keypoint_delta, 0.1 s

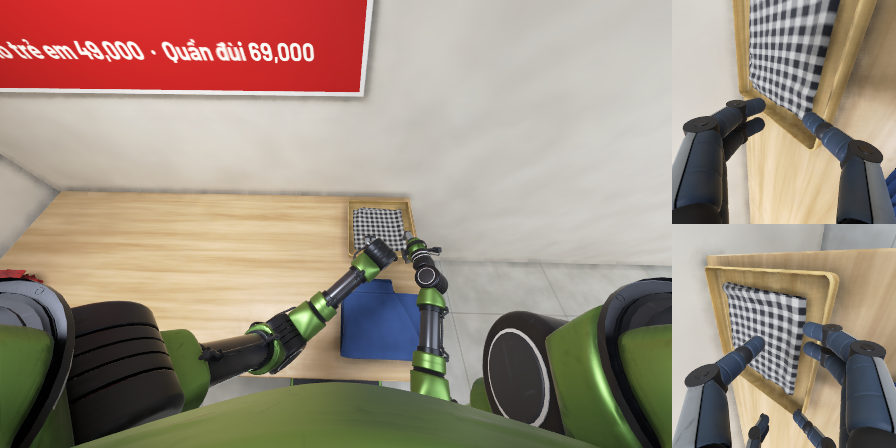R 273 786 401, 1 81 58, 13 57 -81, 39, tips 0 -29 146, 12 27 147, -12 27 147. L 126 789 399, 1 64 77, 0 77 -64, 39, tips 0 28 146, 12 -27 147, -12 -28 147. Base. Head 0 57. Camera 1685, 0 84 54, 100 0 0

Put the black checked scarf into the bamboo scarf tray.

R500464488500496506502505493t500496500i500504500m500504500 L500464488499507495499495505t500504500i500495500m500496500 B500500500
